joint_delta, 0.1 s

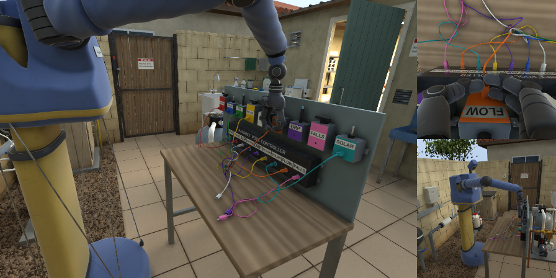R joints 102 35 -116 85 -70 9 46, 877 -274 268, 3 0 -100, -8 100 0, 2, tips 0 -16 159, 15 4 160, -15 14 162. Torso joints 866. Base. Camera 279 -1074 550, 31 89 -33, 95 -33 2

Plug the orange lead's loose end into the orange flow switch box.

R499494500486502502494498t500520486i500484489m500481488 B500500500
